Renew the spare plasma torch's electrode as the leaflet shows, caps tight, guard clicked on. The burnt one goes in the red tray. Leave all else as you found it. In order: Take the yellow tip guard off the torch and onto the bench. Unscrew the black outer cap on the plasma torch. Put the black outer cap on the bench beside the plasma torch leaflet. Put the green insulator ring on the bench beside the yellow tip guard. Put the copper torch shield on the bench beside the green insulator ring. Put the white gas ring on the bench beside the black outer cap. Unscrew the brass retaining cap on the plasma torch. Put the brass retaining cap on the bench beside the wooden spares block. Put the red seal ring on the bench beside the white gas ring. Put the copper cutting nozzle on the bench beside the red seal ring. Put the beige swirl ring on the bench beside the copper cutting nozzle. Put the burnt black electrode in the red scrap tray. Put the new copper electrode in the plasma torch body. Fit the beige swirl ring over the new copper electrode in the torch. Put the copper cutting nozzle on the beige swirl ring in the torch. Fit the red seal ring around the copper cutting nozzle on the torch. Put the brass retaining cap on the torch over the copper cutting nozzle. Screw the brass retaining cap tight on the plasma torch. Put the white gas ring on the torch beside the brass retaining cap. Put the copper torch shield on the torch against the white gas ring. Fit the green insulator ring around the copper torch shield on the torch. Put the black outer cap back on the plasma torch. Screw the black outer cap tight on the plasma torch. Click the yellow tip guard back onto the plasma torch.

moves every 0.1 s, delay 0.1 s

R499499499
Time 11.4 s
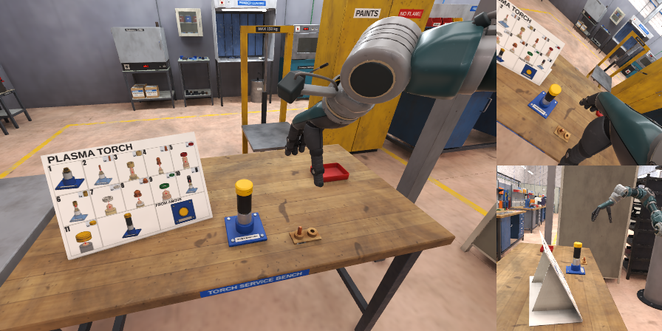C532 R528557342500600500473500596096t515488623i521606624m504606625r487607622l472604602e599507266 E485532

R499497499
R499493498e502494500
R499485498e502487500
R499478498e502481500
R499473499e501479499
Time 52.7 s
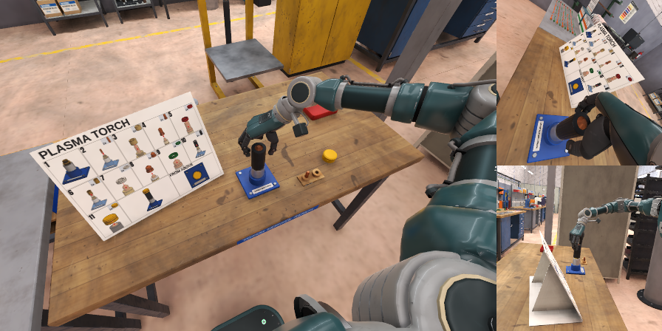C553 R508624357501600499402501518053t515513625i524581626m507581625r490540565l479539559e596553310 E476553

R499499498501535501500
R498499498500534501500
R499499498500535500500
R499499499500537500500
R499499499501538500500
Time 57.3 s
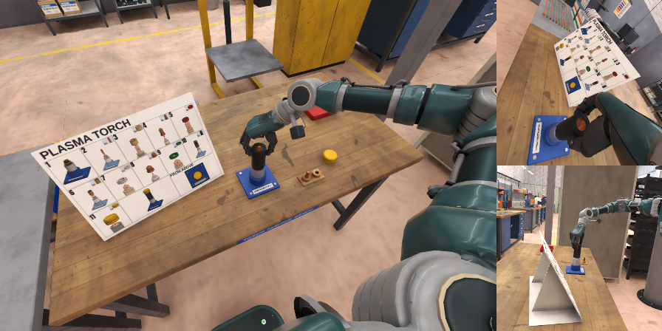C553 R508624357500600500400500498036t516520624i524572626m506572625r490543556l478542551e593554313 E476553

R500500499499449500500e464500528
R500500499499447500500
R500500499499446499500
R500500499499446499500e454503524
R500500499499446499500
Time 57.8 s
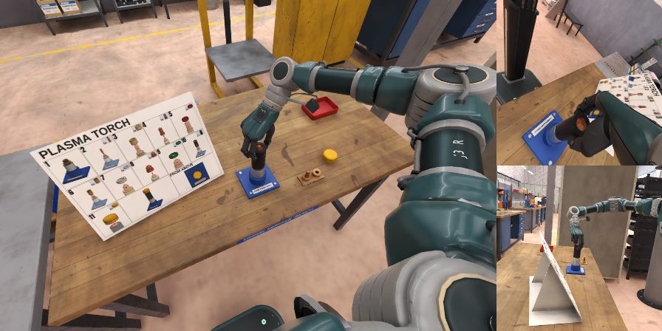C553 R508624357499600500441500420037t515520624i524572626m506572625r490543556l478542551e573555326 E476553

R500500499500446499500
R500500499500446499500e460498514
R499500499500446498500
R499499499500452498500
R499499499500471499500
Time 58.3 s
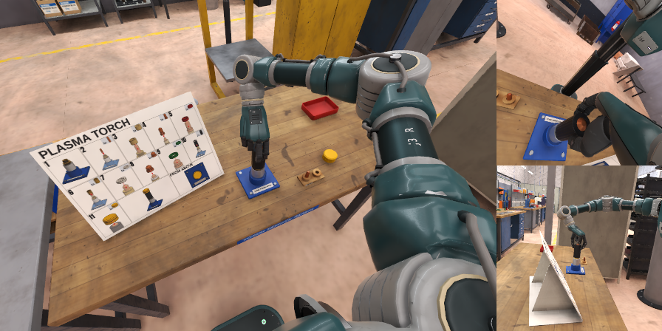C553 R508623357499600500531500405037t514520624i524572626m506572625r490543556l478542551e556553332 E476553

R499500499500489499500
hold
hold
R499499499500501499500t501514497i499491498m500492498
R499499499500502500500t500503500i500498500m500498500
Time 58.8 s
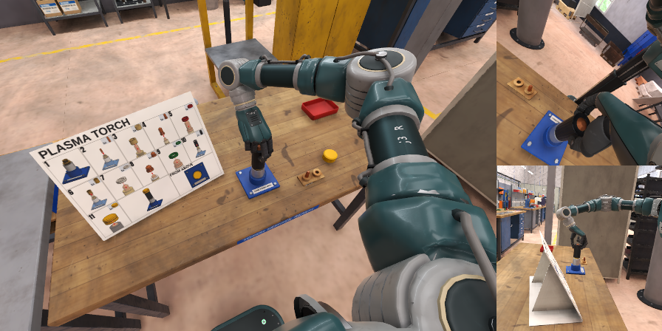C553 R508623357500600500547500412037t514520624i524572626m506572625r490543556l478542551e555553332 E476553

R499499499500504500500t500499500i500501500m500501500
R499499498500508500500t500499500i500501500m500501500e502498500
R499500498501521500500t500498500i500502500m500502500
R500500498501535500500t500498500i500502500m500502500
R501500498500546500500t501494500i499507500m500506500r500499502l500499501e524505494
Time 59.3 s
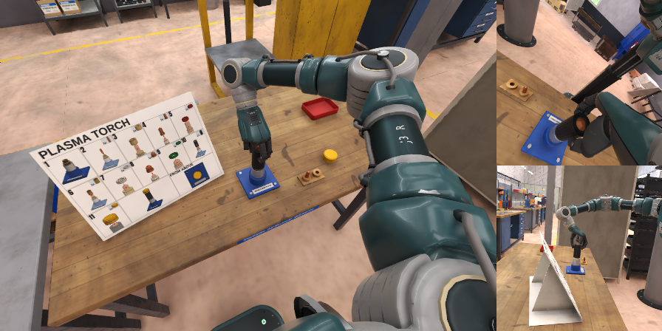C553 R508623357500600500533500406041t514518625i524574626m506575626r490543556l478542551e557553331 E476553

R500499498500552500500r500498504l500498504
R500499498500555500500r500499503l500499503
R500499498500556501500r500499506l501499506e543500482
R500499499501556501500
R499499499501556500500r500499505l501499504
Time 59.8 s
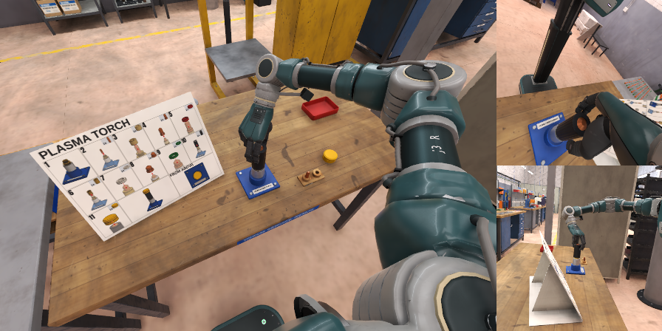C553 R508624357501600500438500422053t515513625i523581626m506581626r490541562l478540557e578555323 E476553

R499500498501556500500i500499500r500500502e542497473
R499499498501555501500r500500502
R499499498501549501500
R499499498501542501500
R499499498501538500500
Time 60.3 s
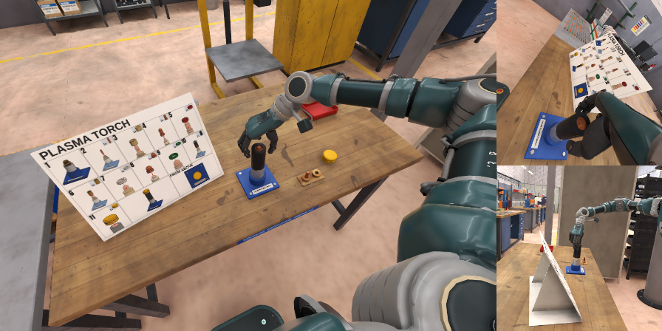C553 R508624358501600500400501504053t515512625i523580626m506581626r490540566l479539559e594553311 E476553

R499499498501535500500
R499499498500534500500e506492493
R499500498500533500500
R499499498501534500500
R499500498501536500500
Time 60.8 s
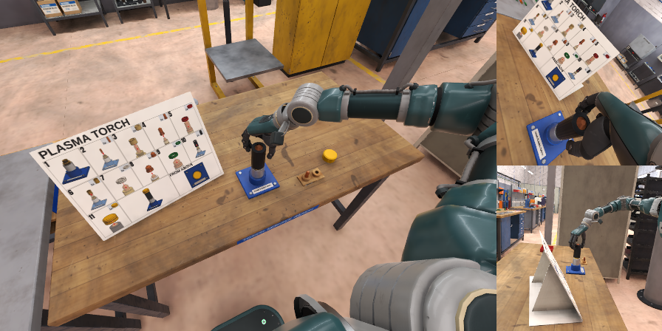C553 R508623357501600499420501560053t515512625i523580626m506581626r490541566l479539559e598550308 E476553

R499499499501538500500
R498499500501542500500
R498499500501549500500
R499499499501555500500e466501528
R499499499501557500500
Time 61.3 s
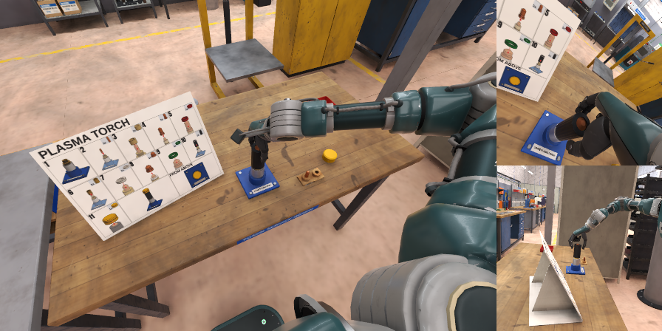C553 R508623357500600499474501597053t515512625i523580626m506581626r490541566l479539559e592552314 E476553

R499499499500556500500
R499500499500556499500e454506526
R500499498500543499500
R499499497500521499500
R501500497499506499500
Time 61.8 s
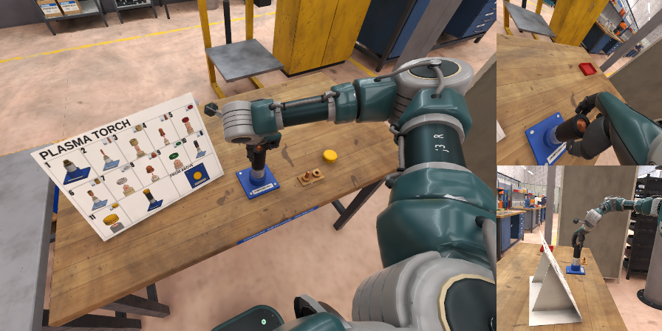C553 R508624357499600501565500576053t515512625i523580626m506581626r490541566l479539559e571554327 E476553

hold
Rt500501500i500499500m500499500
Rt500505500i500495500m500494500
hold
Rt500505500i500494500m500494500
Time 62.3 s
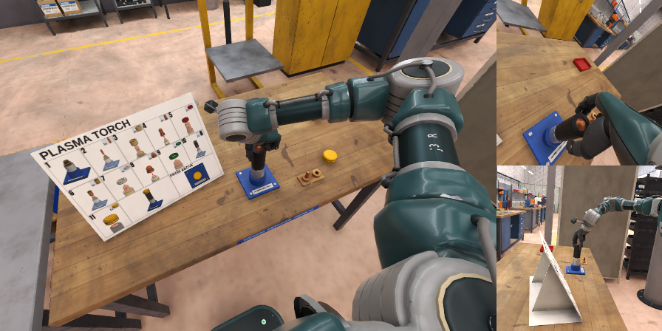C553 R508624357500600500567500575048t515515625i523578626m506577626r490541566l479539559e570555327 E476553

Rt500504500i500494500m500494500
Rt500504500i500493500m500494500
Rt500500499i500498499m500498499
Rt501509499i500495499m500496498r500500499
Rt501517497i499492498m500492497r500500497l500500498
Rt502523495i499489497m500489496l501500497
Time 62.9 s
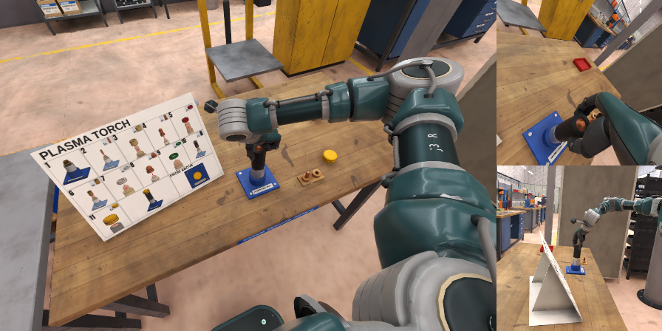C553 R508624357500600500567500575039t515518624i524572626m506572625r490541565l479539559e570555327 E476553

Rt502521495r500500497
R499499499500495500500t502522495i498487497m500488496r500500497l501501497
R499499499500487500500
R500499499500474500500r500500497l500500498e522494491
R500499499500459500500r500500497l500500498
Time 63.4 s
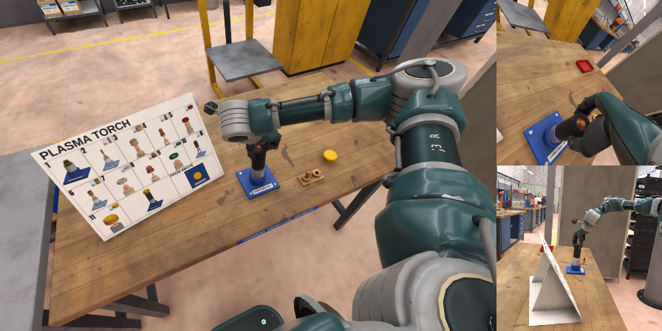C553 R508624357500600499560500580037t515520624i524572625m506572625r490540561l479540555e572554326 E476553

R500499499500450500500
R500499499500447500500
R500500499500447500500t500522495r500501498l500501498
R500500498500447500500
R500500498500452501500
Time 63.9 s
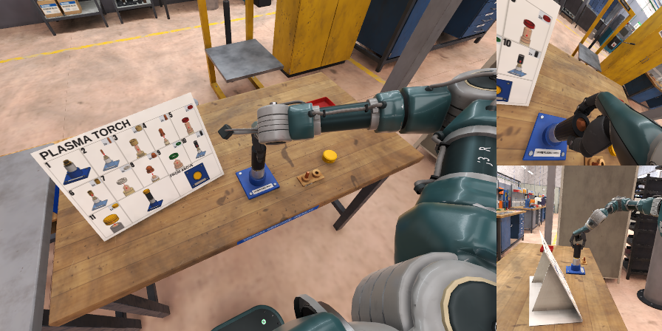C553 R508624357501600499472501596037t516520624i524571625m506571625r490541558l479540552e594553312 E476553

R500500498499459501500r499501499l500501499
R500500498499464501500
R500500498499466500500
R501500498499467500500m500489497r500502499
R501500499499467500500
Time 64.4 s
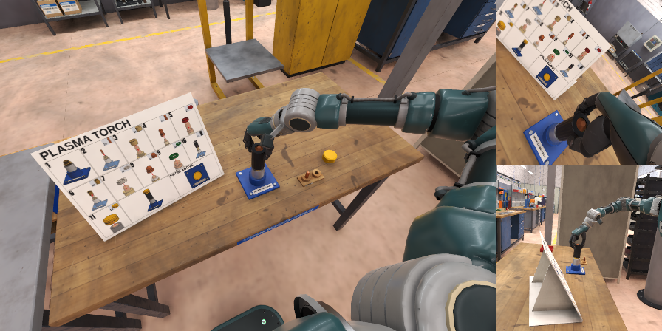C553 R508624357501600500416501555037t515520624i524571625m506571625r490542556l478541551e598552308 E476553

R501500499499467501500
R501500499499464500500
R500500498499462500500
R500500498499458500500
R500500499499452500500
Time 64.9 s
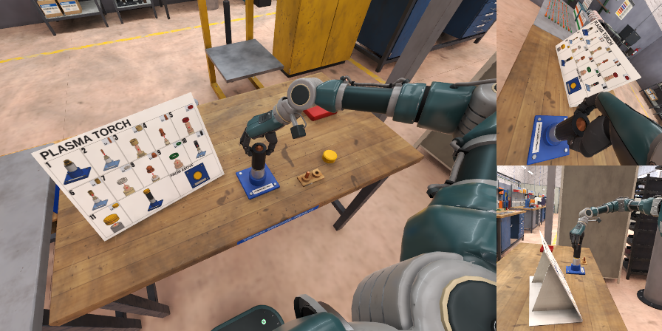C553 R508624357501600500400501495037t516520624i524572625m506572625r490543556l478542551e592555314 E476553

R500500499499448500500
R500500499499446500500
R500500499499446499500e452488529
R500500499499446499500
R500499499499446498500e453492521
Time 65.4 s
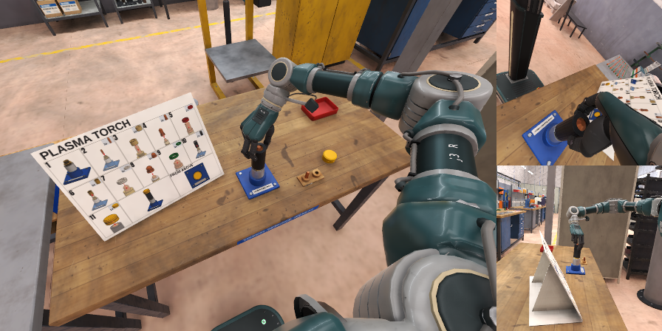C553 R508624357499600501444500417037t515520624i524572626m506572626r490543556l478542551e572554326 E476553

R500500499499446499500
R500500499499446499500e459498513
R500500499500446499500
R500499499500455498500
R500499499500475498500
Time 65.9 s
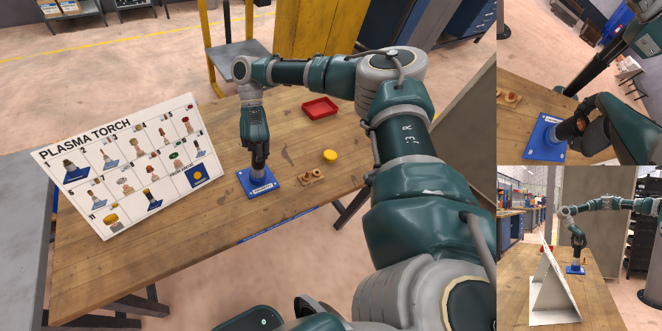C553 R508624357499600500526500403037t515520624i524572626m506572626r490543556l478542551e557552331 E476553

hold
hold
Rt500517496i499490498m500490497
R500499499500502499500t500507499i500496499m500496499
R500499499500504499500t500499500i500501500m500501500e498498500
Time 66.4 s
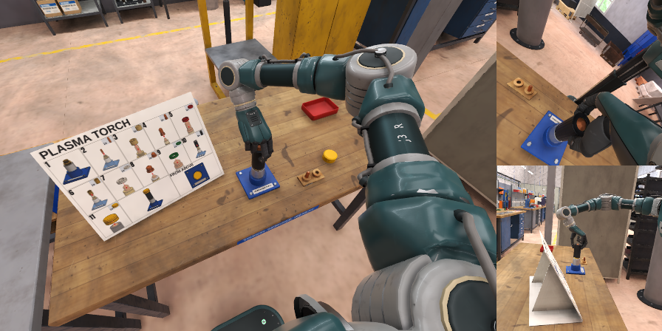C553 R508624357500600500547500412037t514520624i524572626m506572626r490543556l478542551e555552332 E476553

R500499499500509500500m500501500
R499499499500521500500t501498500i499502500m500502500
R499500498500535500500t501498500i500502500m500502500
R499500498501546500500t501495500i500505500m500505500r500499501l500500501e525504494
R500499498501553500500t500495500i500507500m500506500r500498504l500499504
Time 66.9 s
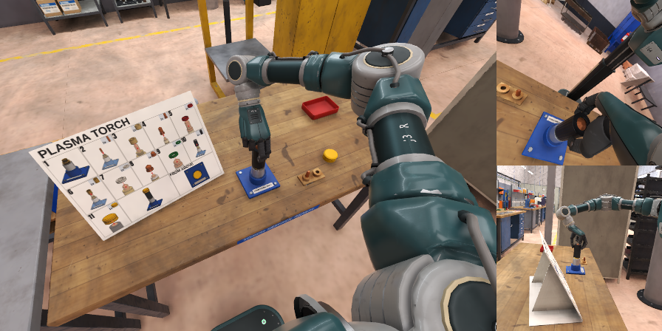C553 R508623357500600500511500401043t515517624i524575626m506576626r490543556l478542551e561552330 E476553

R500499498500555500500i500505500r500499503l501497504e540501487
R500500497500556500500i500502500m500502499r500498506l501498505
R500499498500556500500m500500499r500499504l500500503e545498479
R500499498501556500500r500500504l500500503
R499499498501556501500r500500502l500500503
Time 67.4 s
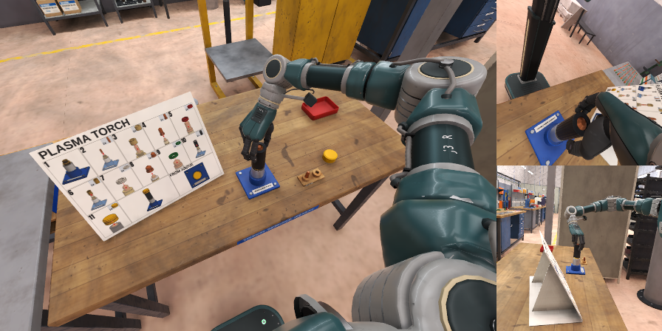C553 R508624357501600499424501435053t515513624i524581626m506581625r490541562l478539557e582553321 E476553

R499500498501555501500r500500502
R499499498501549501500r500500502
R499499498501542500500r500500502e519489482
R499499498501538500500
R499499498501535500500r500499501
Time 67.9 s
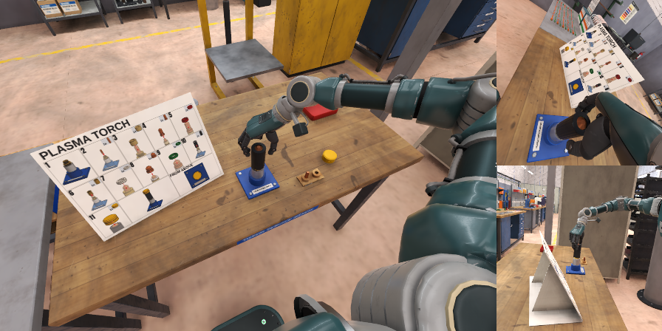C553 R508624357501600499401501510053t515513624i524581626m506581625r490541565l478539559e594550312 E476553

R499499497500533500500
R499500498500532500500e506505495
R499500499501533500500
R499500499501536500500
R498498499501537500500
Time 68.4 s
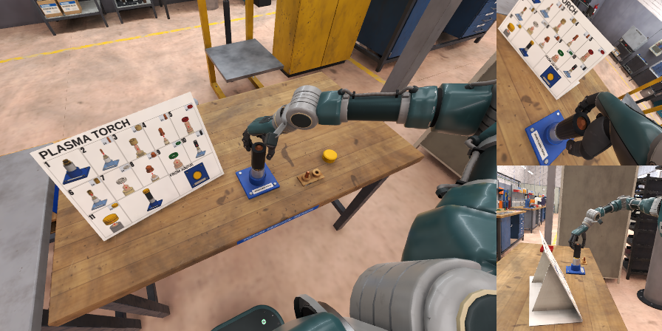C553 R508624357501600499423501564053t515513624i524581626m506581625r490540566l478539559e598550308 E476553

R498498499501542500500
R499499499501549500500
R499499500501554500500e468499527
R499500500501556500500
R499499499501556499500
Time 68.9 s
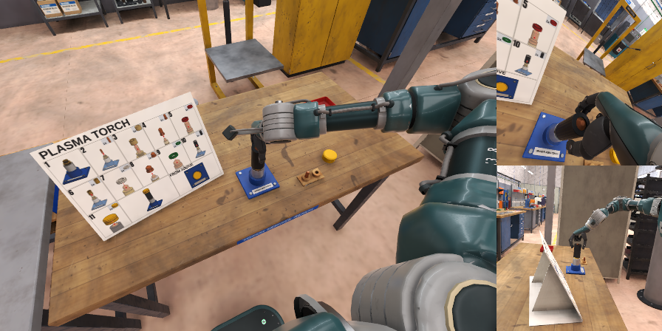C553 R508624357500600499492501600053t515513624i524581626m506581625r490540566l478539559e589551316 E476553

R499500498500556499500
R499499498500545499500e463503520
R500500498499524498500
R500499498
hold
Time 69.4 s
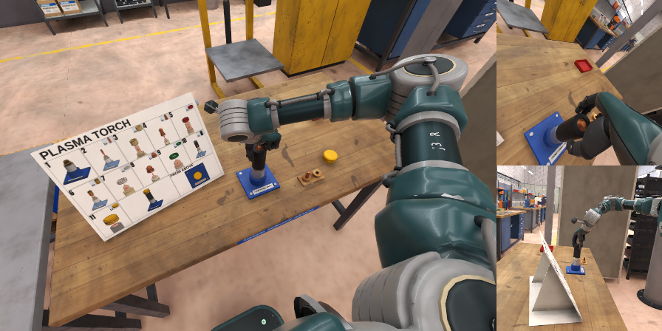C553 R508624357500600500566500575053t515513624i524581626m506581625r490540566l478539559e571553327 E476553

R500499498
hold
Rt500503500i500497500m500498500
Rt500505500i500495500m500495500
Ri500495500
Rt500505500i500494500m500495500
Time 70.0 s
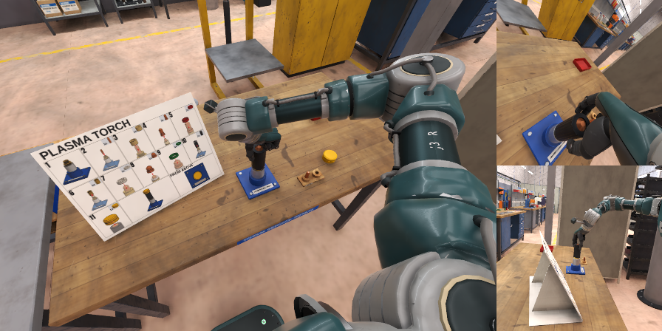C553 R508624357501600499566500575046t515516624i524577626m506578625r490540566l478539559e570553327 E476553

Rt500504500i500494500m500495500
Rt501500500i500494500
Rt500499500i500499500m500495500
Rt500505499i499497499m500499499
Rt501515497i499493498m500496498r500500497l501500498
Rt502523495i499489497m500493497
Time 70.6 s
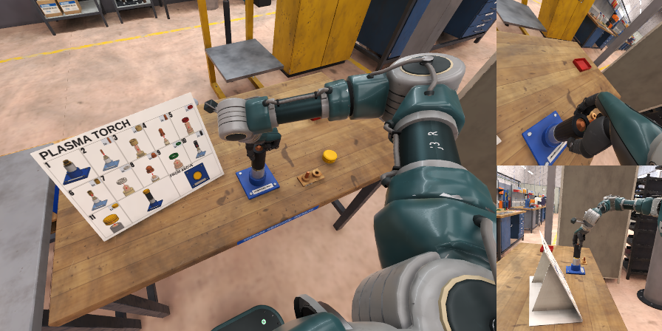C553 R508624357501600499566500575040t515517624i524572626m506572625r490540566l478539559e570553327 E476553

Rt502522495m499491498r500500497l501501497
Rt502522495i499488497r500500497
Rr500500497l501500498
Rm500491497r500500497l500500498
Rr500500497l500500498
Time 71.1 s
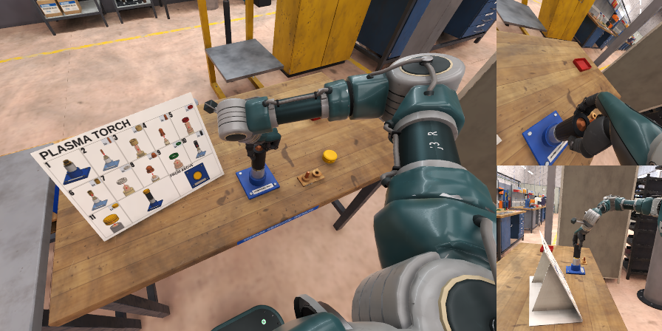C553 R508624357501600499566500575037t515520624i524571625m506572625r490540561l479540555e570553327 E476553

R499499499501499500500
R499497499501492501500r500501497l500501498
R498496500500483501500
R498496500500469500500
R499496500500456500500r499501499l500501498e536494480
R499496499500449501500e542493474
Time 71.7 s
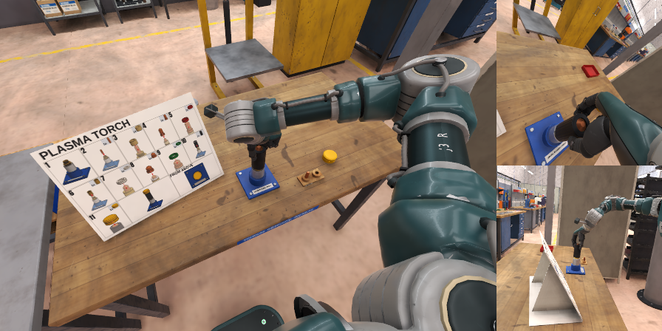C553 R508624357501600499539500592037t514519624i524571625m506572625r490541557l479541552e579552322 E476553

R499496499500448501500
R499497499500449501500i498489498r500501499
R499497499500450501500
R499497499500454501500e522495479
R499497499500459501500
